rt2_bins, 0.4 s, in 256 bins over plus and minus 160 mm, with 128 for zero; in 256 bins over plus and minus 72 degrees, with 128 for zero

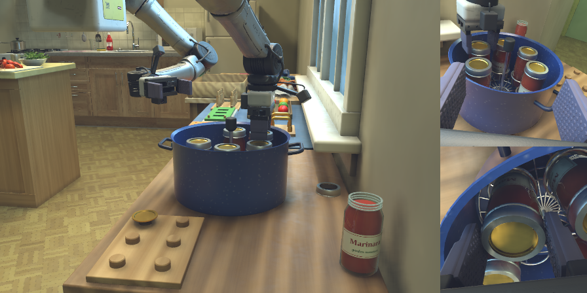R 486 -239 144, 0 0 -100, -22 -98 0, 57. L 262 -104 228, 68 -74 0, -74 -68 0, 86. Base. Camera 401 -1168 378, -1 96 -28, 100 1 0

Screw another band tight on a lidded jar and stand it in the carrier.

0 128 128 124 128 128 128 73 128 128 128 128 128 128 21 128 128 128
